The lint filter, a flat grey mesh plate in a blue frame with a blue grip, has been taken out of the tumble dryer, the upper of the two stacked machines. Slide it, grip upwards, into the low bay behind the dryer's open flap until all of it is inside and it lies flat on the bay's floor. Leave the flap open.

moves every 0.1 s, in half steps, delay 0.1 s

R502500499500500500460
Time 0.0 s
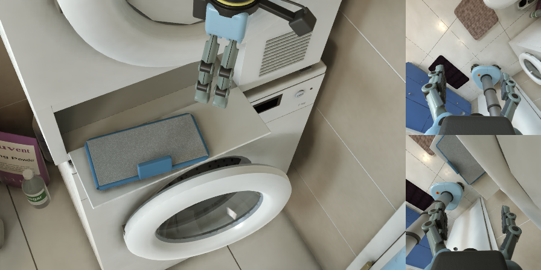C557 R513645374500600500531500595104e588566390 L394661236500600500530500595104e468619212

R505506488505496502460e511532499
R512518468512490505460e512542498
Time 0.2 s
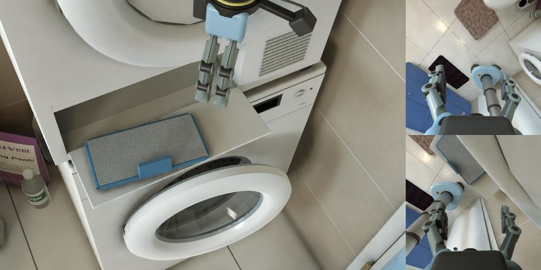C557 R514646373500600501530499595094e589568390 L394661236500600500530500595104e468619212

R515526457516486507460e522590490 L502498499
R512528456518486508460
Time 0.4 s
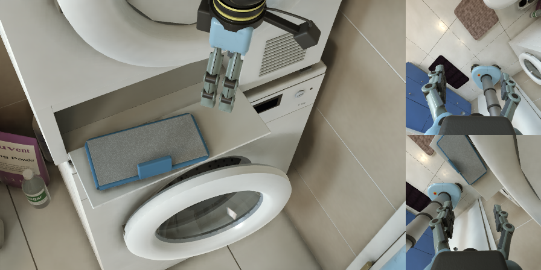C557 R515649369497600507525494597067e591575390 L394661236500600500530500595104e468619212

R505526460517488509469
R504528463518488508500
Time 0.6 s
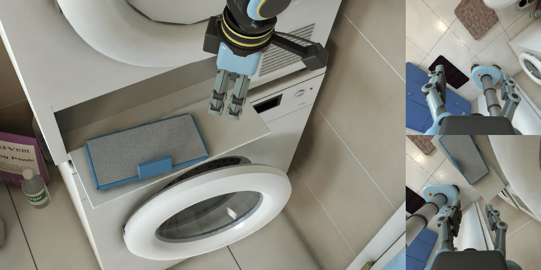C557 R516652365493599512521489597038e594593385 L394661236500600500530500595104e468619212

R501536461521484509500
R495542455524482510500
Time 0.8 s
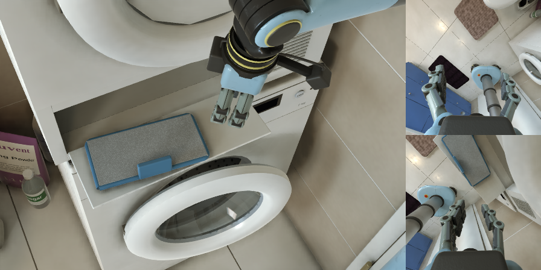C557 R516655361490598518516483597036e596611377 L394661236500600500530500595104e468619212

R492546457526482510500
R488548458529482511500
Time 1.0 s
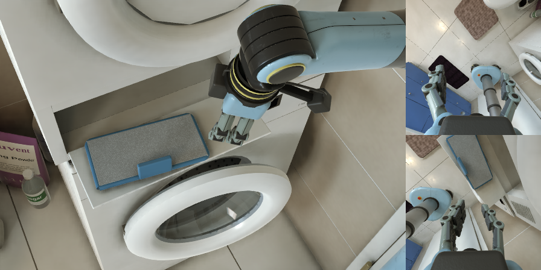C557 R515660356484595526510476596036e597631360 L394661236500600500530500595104e468619212

R483550466529482511500
R477550472529480511500
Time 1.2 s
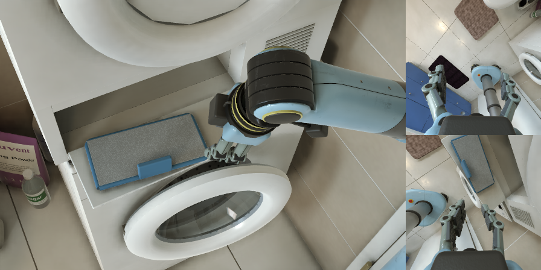C557 R513665352478592533505467594036e598645337 L394661236500600500530500595104e468619212

R471550482531480510500
R467552486531480510500
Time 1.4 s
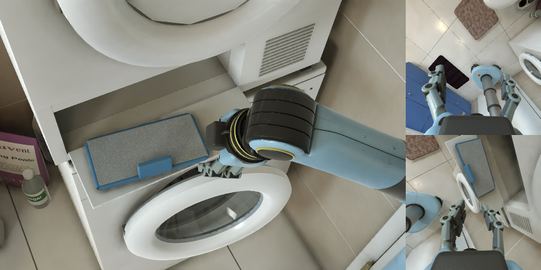C557 R510670350473587540500458591036e599650317 L394661236500600500530500595104e468619212

R461550492531478510500
R454550496532478512500
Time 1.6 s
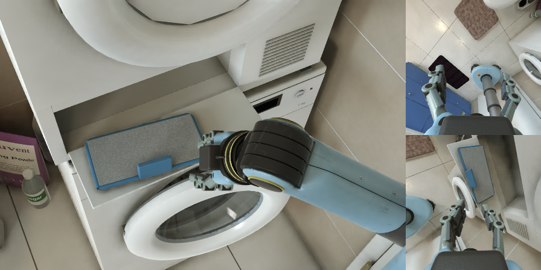C557 R506676349467582547495449586036e599650303 L394661236500600500530499595104e468619212

R449548503530478513500
R446546505527478512500
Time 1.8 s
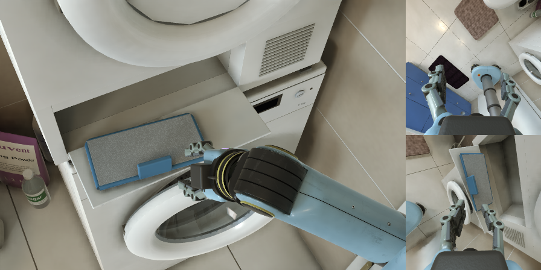C557 R501681349460575552492440580036e599650295 L394661236500600500530500595104e468619212

R450538510524480510500
R459528509518484508500
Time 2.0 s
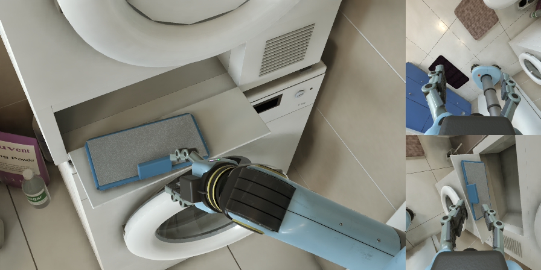C557 R496685350454569556488433574036e597650293 L394661236500600500530500595104e468619212

R477516504510490506500
R491506500
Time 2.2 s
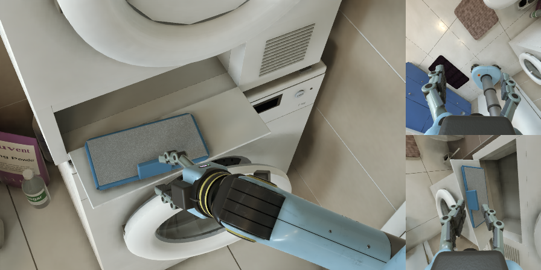C557 R493687351451566557487430570036e597650293 L394661236500600500530500595104e468619212

hold
hold
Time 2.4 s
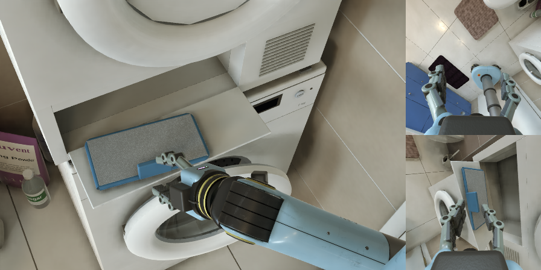C557 R493687351450566557487430570036e597650293 L394661236500600500530500595104e468619212

R488512516
R476522532
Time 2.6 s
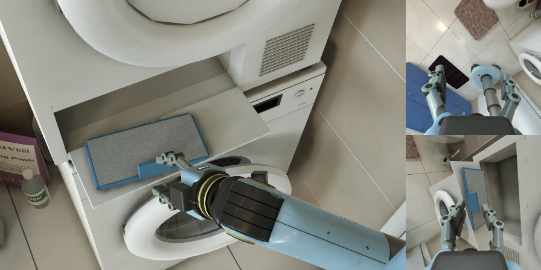C557 R492688352450566556487430570036e596651294 L394661236500600500530499595104e468619212

R469522552503502501500
R468516562506506499500
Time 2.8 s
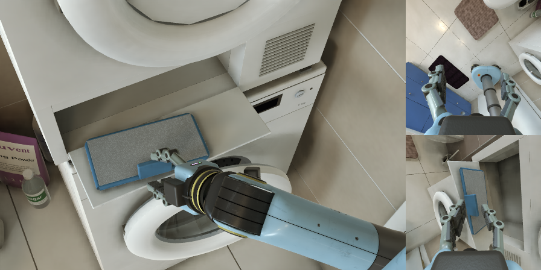C557 R489690357450565557487429570036e594652301 L394661236500600500530500595104e468619212

R476510571511514496500
R483504576517520493500
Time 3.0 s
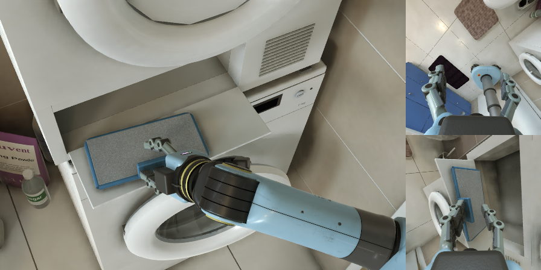C557 R486691364453564561489427568036e589653306 L394661236500600500530500595104e468619212

R487502579520520491500
R487502579522516490500
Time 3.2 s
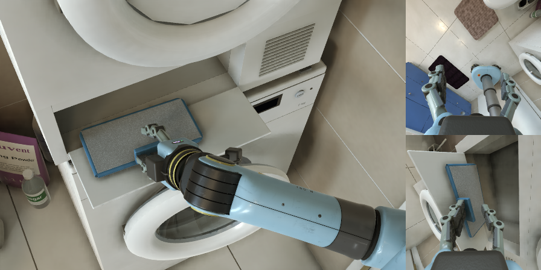C557 R484692372460561569492423563036e584654310 L394661236500600500530500595104e468619212

R489504579522508490500
R491502578522500490500
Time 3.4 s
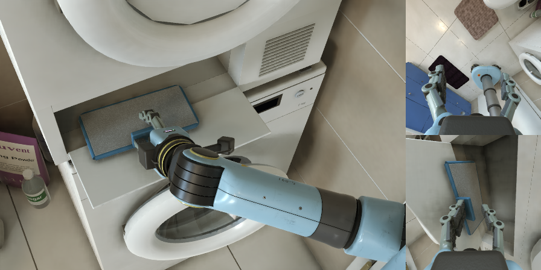C557 R483692380464556575491419557036e580654315 L394661236500600500530500595104e468619212

R489502578522492490500
R487502574522486490500
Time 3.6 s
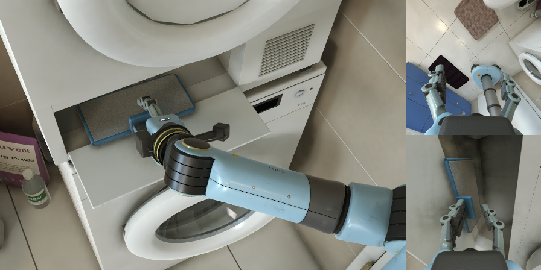C557 R482693389465552578487415551036e578654320 L394661236500600500530500595104e468619212

R489504561518484492500
R492502543513488495500
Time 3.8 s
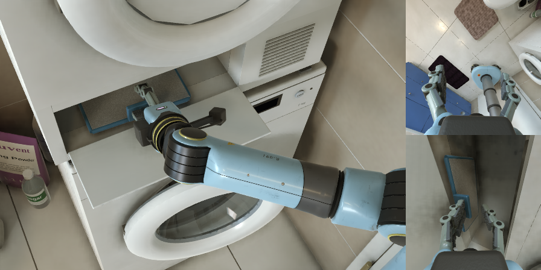C557 R480693395462548579482412544036e577653325 L394661236500600500530500595104e468619212

R497500523508492498500
hold
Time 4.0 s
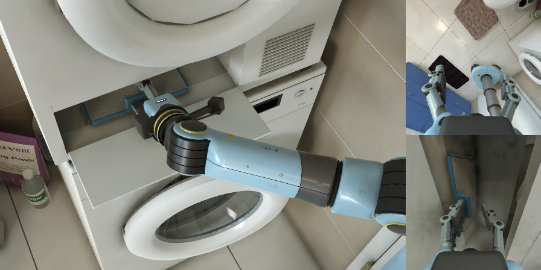C557 R480693398460545579480411541036e577652327 L394661236500600500530500595104e468619212

hold
hold
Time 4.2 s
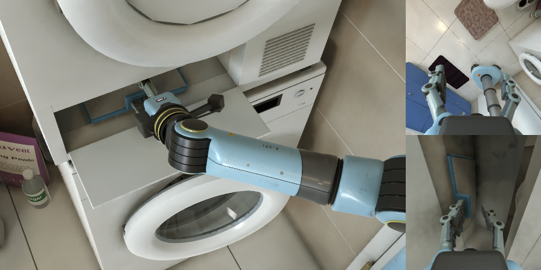C557 R480693398459545579480411540036e577652327 L394661236500600500530500595104e468619212

R516492471
R529484442
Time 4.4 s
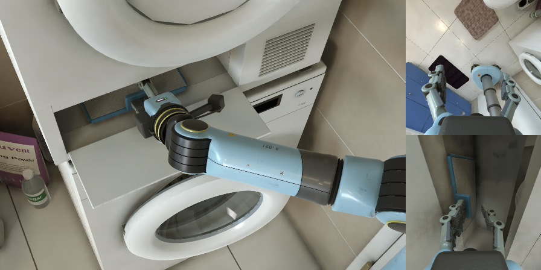C557 R481693397459545579480411540036e579653326 L394661236500600500530500595104e468619212

R541476422
R542470419500502500540
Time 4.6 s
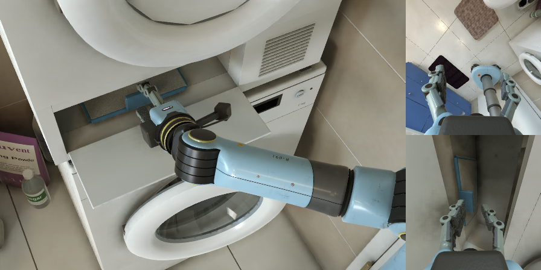C557 R485690389459545579479411540036e584653320 L394661236500600500530500595104e468619212

R542468419500502500540
R541466422500500500540
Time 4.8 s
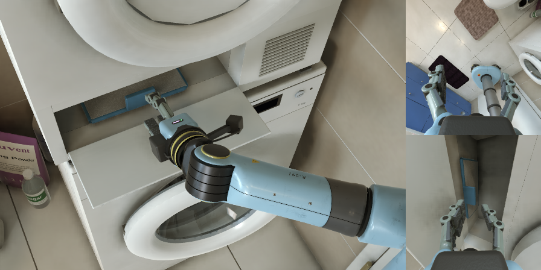C557 R489687381460546579479411541044e588653313 L394661236500600500530500595104e468619212

R539464427500500500540
R534466437501500502540
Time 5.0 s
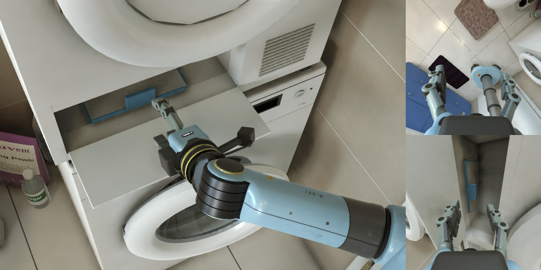C557 R493684373460546579479411541070e592653305 L394661236501600500530500595104e468619212

R521478463503500501534
R508492486
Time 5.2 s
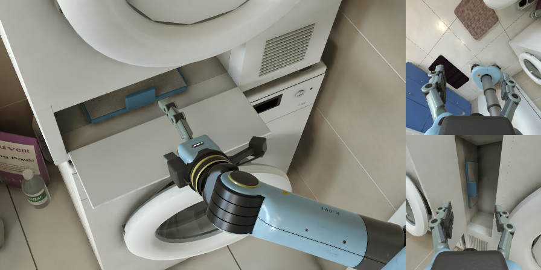C557 R495681368459545579480411541098e595652299 L394661236500600500530499595104e468619212

hold
hold
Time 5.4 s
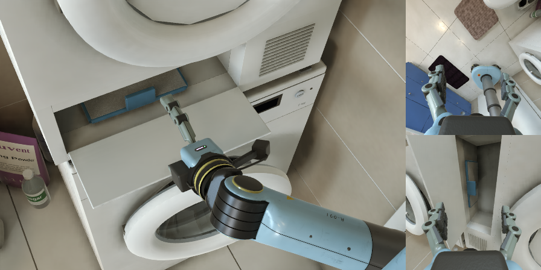C557 R495681368459545579479411540104e595652299 L394661236500600500530500595104e468619212

hold
hold
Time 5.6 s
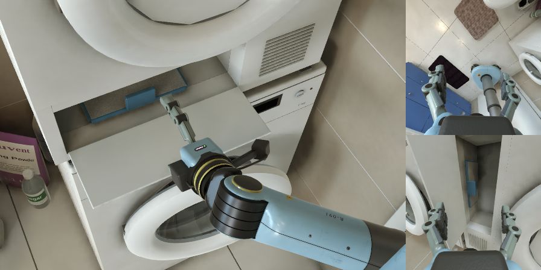C557 R495681368459545580480411540104e595652299 L394661236500600500530500595104e468619212

hold
hold
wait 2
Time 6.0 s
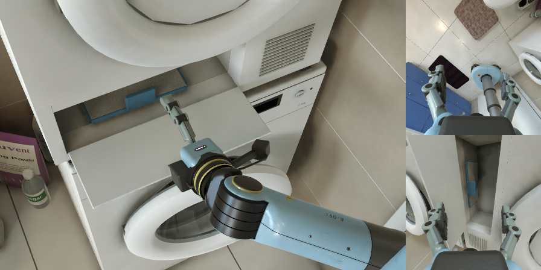C557 R495681368459545580480411540104e595652299 L394661236500600500530500595104e468619212

hold
hold
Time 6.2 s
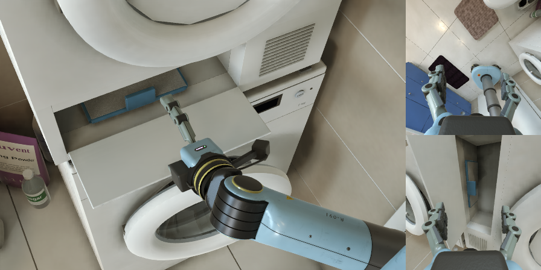C557 R495681368459545580480411540104e595652299 L394661236500600500530500595104e468619212

hold
hold
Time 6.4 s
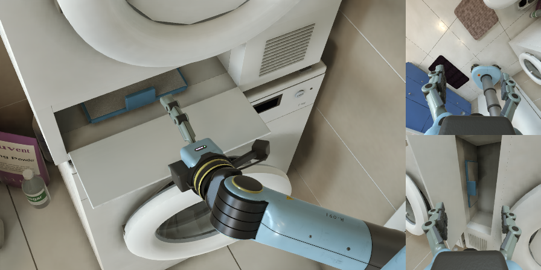C557 R495681368459545580480411540104e595652299 L394661236500600500530500595104e468619212

hold
hold
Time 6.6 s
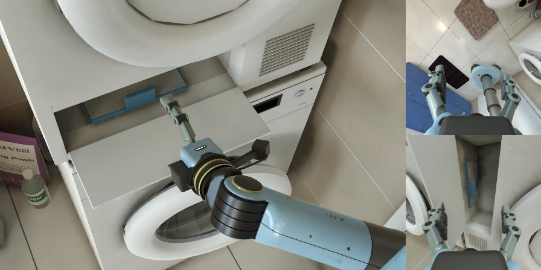C557 R495681368459545580480411540104e595652299 L394661236500600500530500595104e468619212

hold
hold
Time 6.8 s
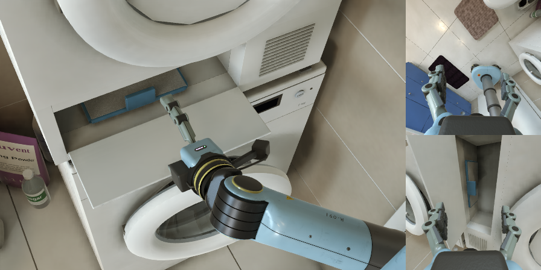C557 R495681368459545580480411540104e595652299 L394661236500600500530500595104e468619212

hold
hold
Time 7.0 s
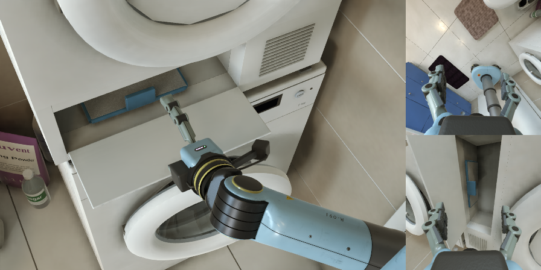C557 R495681368459545580480411540104e595652299 L394661236500600500530500595104e468619212

done
